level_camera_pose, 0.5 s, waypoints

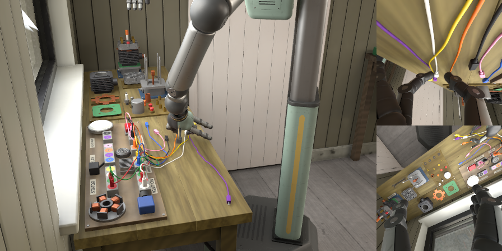R -189 232 1640, 0 100 0, -24 0 -97, 126, tips 0 -75 145, 23 74 147, 0 74 147, -23 74 147. L -24 659 1347, 8 76 64, -99 -2 14, 20, tips 0 19 145, 23 -102 129, 0 -18 147, -23 -101 131. Base. Camera 686, 0 43 90, 100 1 0
R453558660500600500476500403126t500500500i500500500m500500500r500500500 L494665587508576564401498514020t500500500i500500500m500500500r500500500 B500500500

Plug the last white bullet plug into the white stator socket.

L496667588508576565401498514020r500498498
